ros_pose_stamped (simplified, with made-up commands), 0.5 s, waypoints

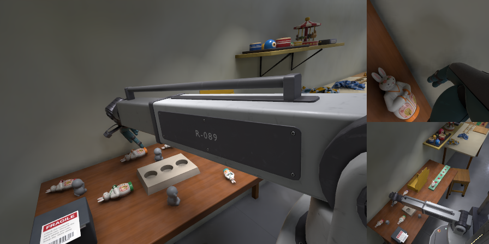R 788 -232 73, -17 -40 -90, 96 -28 -6, 93, tips 15 -8 122, 24 102 120, 6 103 123, -8 32 78, -19 32 70. Base. Camera 118 225 415, 60 -73 -33, -79 -61 -10
pose: {position: {x: 0.7881, y: -0.2317, z: 0.0730}, orientation: {x: 0.775, y: 0.591, z: -0.194, w: 0.112}}
gripper: {position: 0.0931}
thumb: {thumb_x: 0.0148, thumb_y: -0.0081, thumb_z: 0.1219}
index: {index_x: 0.0237, index_y: 0.1018, index_z: 0.1197}
middle: {middle_x: 0.0065, middle_y: 0.1035, middle_z: 0.1232}
ring: {ring_x: -0.0083, ring_y: 0.0316, ring_z: 0.0777}
little: {little_x: -0.0187, little_y: 0.0324, little_z: 0.0705}
base: {forward: 0.0000, left: 0.0000, turn_left: 0.000}

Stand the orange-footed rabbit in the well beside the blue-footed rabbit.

pose: {position: {x: 0.7886, y: -0.2301, z: 0.0649}, orientation: {x: 0.774, y: 0.591, z: -0.197, w: 0.115}}
gripper: {position: 0.0892}
thumb: {thumb_x: 0.0148, thumb_y: -0.0031, thumb_z: 0.1220}
index: {index_x: 0.0237, index_y: 0.0967, index_z: 0.1207}
middle: {middle_x: 0.0065, middle_y: 0.0995, middle_z: 0.1232}
ring: {ring_x: -0.0083, ring_y: 0.0316, ring_z: 0.0769}
little: {little_x: -0.0179, little_y: 0.0324, little_z: 0.0703}
base: {forward: 0.0000, left: 0.0001, turn_left: 0.000}
